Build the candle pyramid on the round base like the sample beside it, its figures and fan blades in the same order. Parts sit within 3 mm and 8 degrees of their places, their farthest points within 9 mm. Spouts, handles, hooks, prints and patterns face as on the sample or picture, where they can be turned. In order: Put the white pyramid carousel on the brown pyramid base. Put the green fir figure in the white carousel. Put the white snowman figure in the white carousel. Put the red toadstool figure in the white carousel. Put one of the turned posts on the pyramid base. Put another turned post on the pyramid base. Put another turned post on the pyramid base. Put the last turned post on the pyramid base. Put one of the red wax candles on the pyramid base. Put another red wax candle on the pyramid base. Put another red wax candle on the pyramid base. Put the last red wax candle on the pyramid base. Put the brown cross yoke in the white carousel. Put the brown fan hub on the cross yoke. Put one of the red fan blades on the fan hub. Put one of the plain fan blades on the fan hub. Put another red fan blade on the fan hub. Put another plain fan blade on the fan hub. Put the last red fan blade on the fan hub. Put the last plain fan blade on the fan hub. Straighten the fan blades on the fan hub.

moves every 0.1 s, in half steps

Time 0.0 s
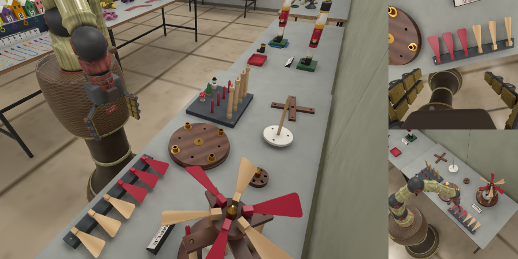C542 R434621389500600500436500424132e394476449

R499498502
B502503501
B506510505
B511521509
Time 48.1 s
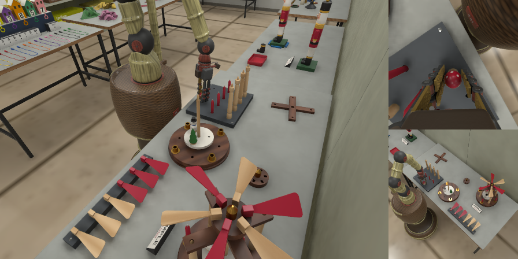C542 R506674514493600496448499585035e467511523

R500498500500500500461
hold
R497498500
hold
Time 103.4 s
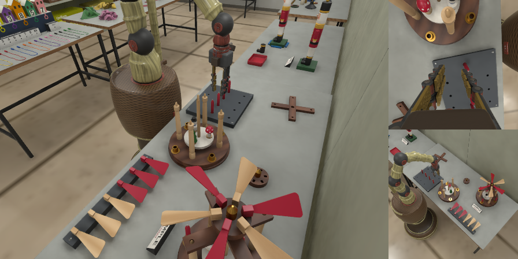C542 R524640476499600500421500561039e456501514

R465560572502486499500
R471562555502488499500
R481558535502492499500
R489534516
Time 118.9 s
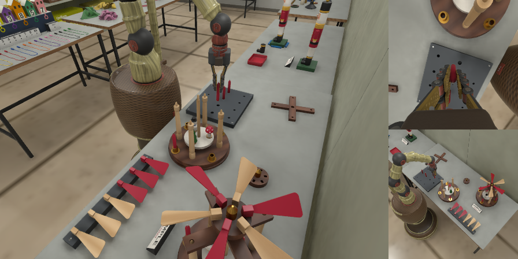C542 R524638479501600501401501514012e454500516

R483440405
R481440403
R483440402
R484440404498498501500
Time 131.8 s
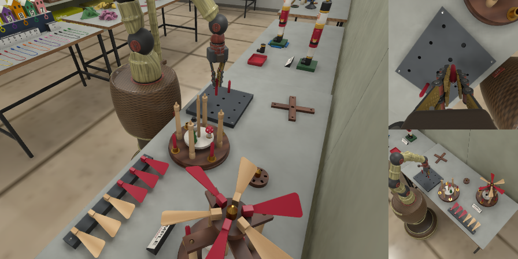C542 R523646500501600501404501474012e455501522

R433492415
R432494414
R430494412
R429494414
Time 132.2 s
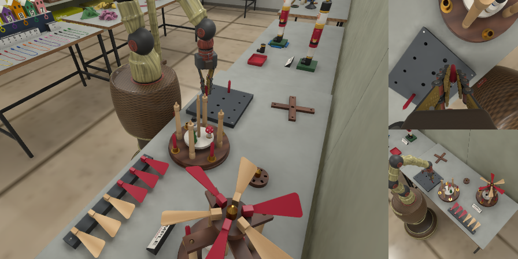C542 R509645482501600501404501473012e447500519

R430494415
R432496414497498502500
R430500412
R433506415
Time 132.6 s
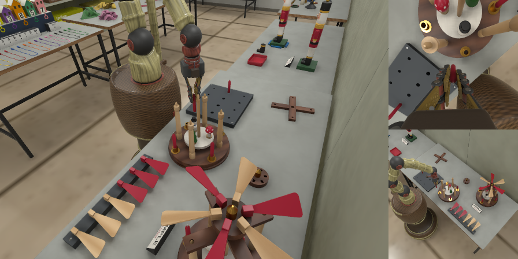C542 R494645464501600501404501473012e444500516

R444520430
R458532449
R477524473
R491508492
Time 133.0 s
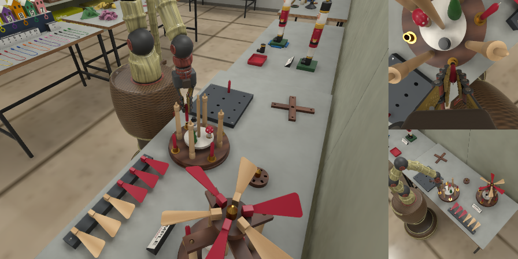C542 R487650454500600501404500473012e446501509

hold
hold
hold
hold
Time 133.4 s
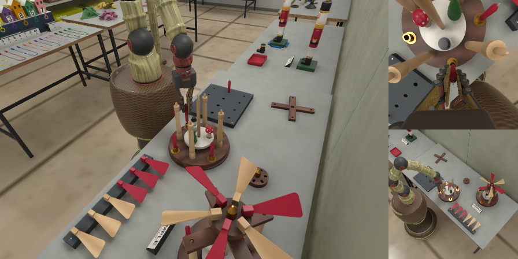C542 R487650455500600500404500473012e446501509

R500498500
hold
hold
hold
R501508502
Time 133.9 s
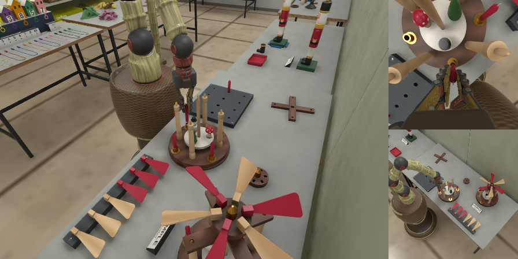C542 R487650455500600500404500473012e446501509

R502518503
R501522502
R498518501
R497516502
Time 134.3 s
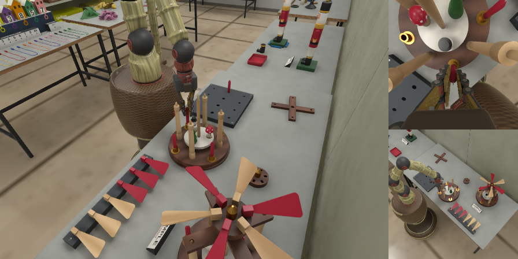C542 R488655455500600500404500473012e448503506

R497516502
R498520501
R498524501
R498526504
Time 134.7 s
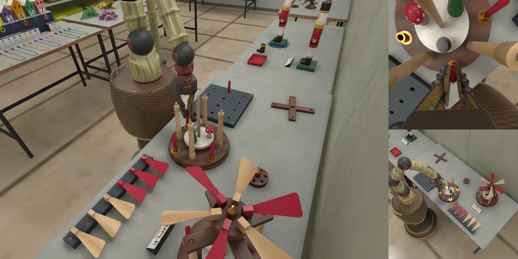C542 R488659455500600500404500473012e450504503

R496522505500500500500
R496514505
R496510505
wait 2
R497504502
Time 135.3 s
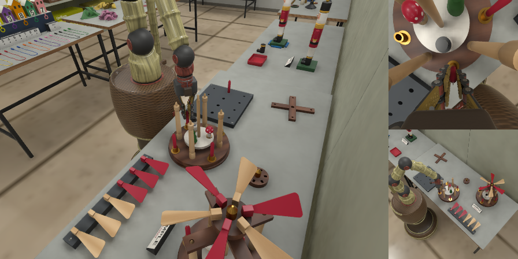C542 R488660455500600500404500473012e451505502

R498498501500500500513
hold
hold
hold
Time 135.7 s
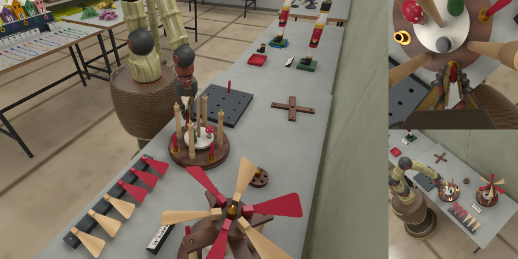C542 R488660455499600500404499473016e451505503

hold
hold
R498492501
R498476501
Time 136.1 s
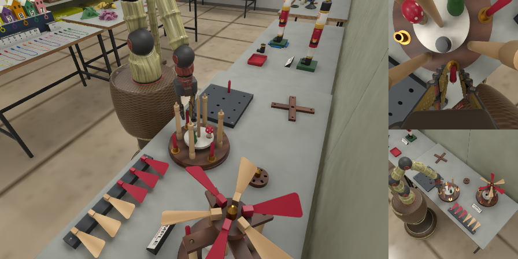C542 R488659455500600500404500473025e451505503

R498456501500498500513
R498426501
R502402506500498500500
R520406530500494500500
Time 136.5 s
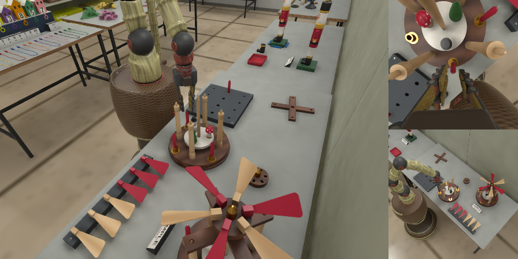C542 R488645455500600499404500472029e444500512

R538430556501492502500
R554468577501490502500
R563496585503488500500
R565510591503488500500
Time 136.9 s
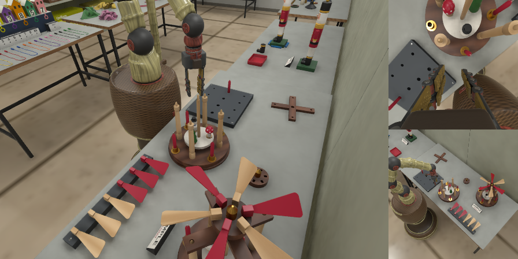C542 R499637470499600499406499465038e440498521

R565512591502488499500
R565512594503488498500
R565512594503490498500
R563512593503490498500
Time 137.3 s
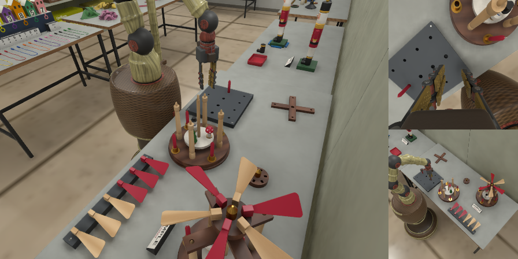C542 R513640490498600499410498457038e445498522

R563512593503488498500
R563512593503488498500
R565512591503488498500
R565512591503488498500
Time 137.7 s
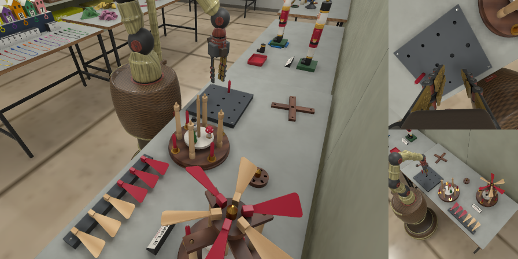C542 R527643509499600499414498449038e454500524

R565512591505490496500
R563514593503490498500
R561518589503488498500
R549532571503490498500
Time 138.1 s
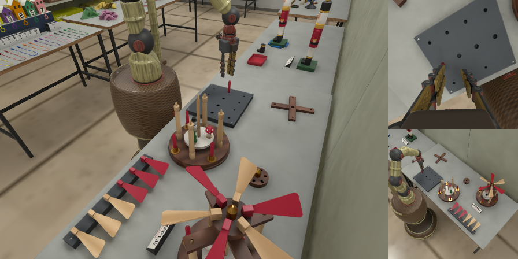C542 R541646529499600499419499442038e466503529

R532544548503494498500
R514532525503496498500
hold
R497498500
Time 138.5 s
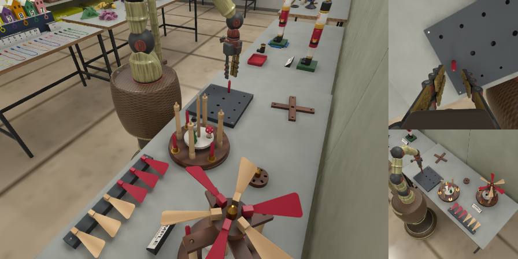C542 R546653535500600500421500439038e473507531

hold
hold
hold
R500530497
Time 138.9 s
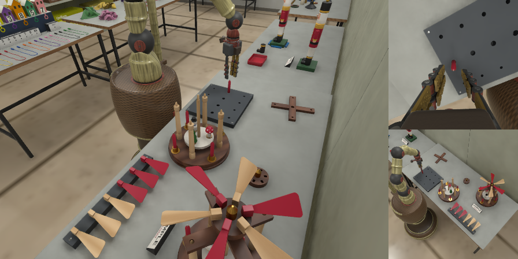C542 R546653535500600500420500439038e474507531

R499560496
R499572496
R500560497500500500500
R496534498
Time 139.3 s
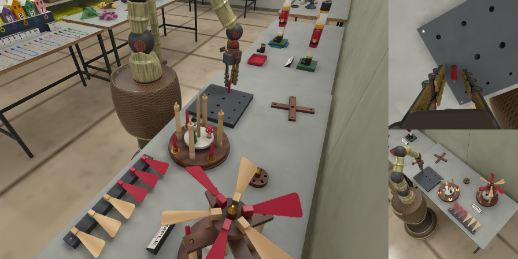C542 R547667535499600500420500439038e483513531

R494508499
hold
R497494500499500498461
hold
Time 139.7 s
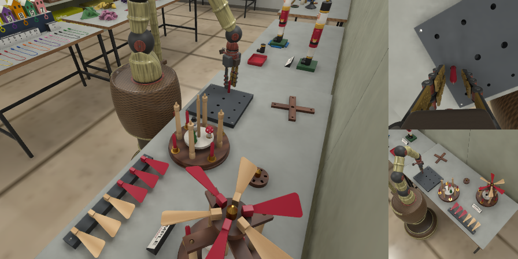C542 R546668535500600500420500439038e484514531

R497498500500500500500
R497498500
hold
hold
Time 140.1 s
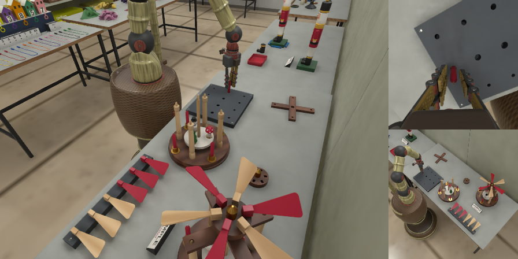C542 R546668535500600500420500439024e484514531

hold
hold
hold
hold
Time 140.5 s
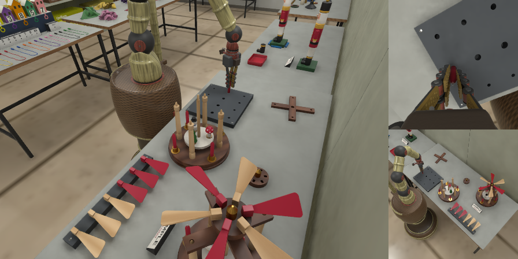C542 R546668535500600500420500439013e484514531

hold
hold
hold
hold
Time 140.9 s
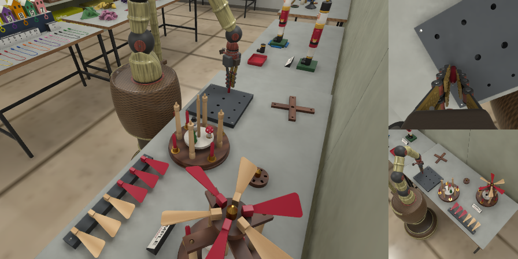C542 R546668535500600500420500439012e484514531

hold
hold
R496496498
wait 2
R497496500
hold
R497494500
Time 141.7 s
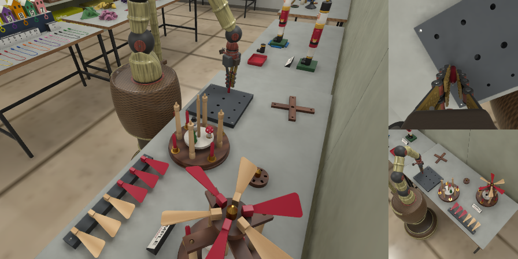C542 R546668535500600500420500439012e484514531

R497482500
R497468500
R497460500
R498456497
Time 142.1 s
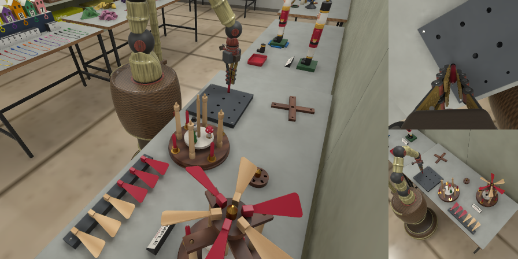C542 R546662535500600500420500439012e480511531

R494438479
R490422457
R481434429
R477456407
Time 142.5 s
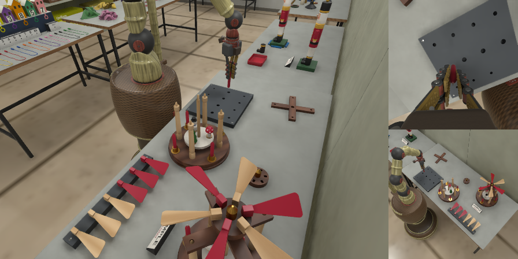C542 R543648524500600501421501439012e470505527

R477476394
R477488391
R473494392
R472494391
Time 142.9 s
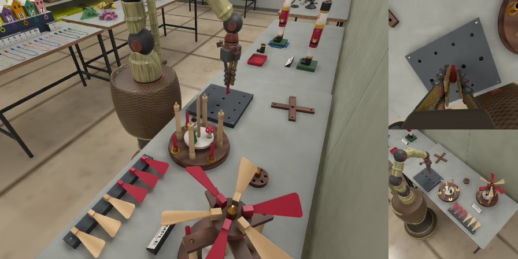C542 R539646501500600501420501439012e466504520

R472494391
R473494389
R473494389
R474494391
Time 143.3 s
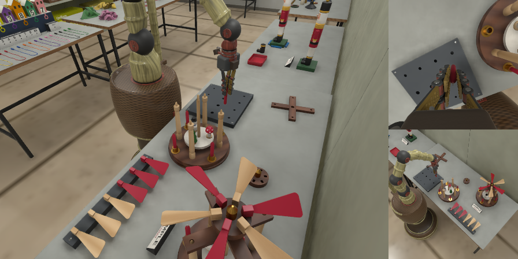C542 R534645477500600501420501439012e465504512

R474494391
R473496389
R473500389
R474508394
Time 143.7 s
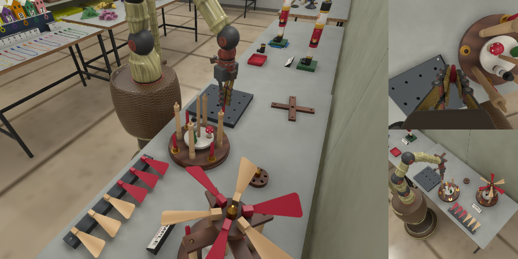C542 R529645454500600501420501439012e465506503

R478522411498502501500
R483532435
R490524464
hold
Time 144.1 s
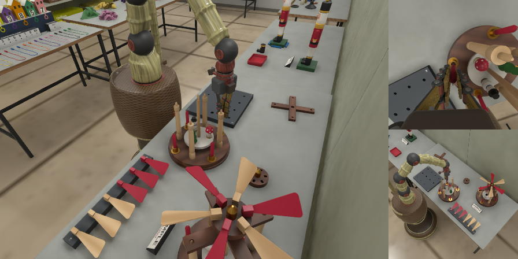C542 R526650442500600501420501440012e468510494

hold
hold
hold
R499500498
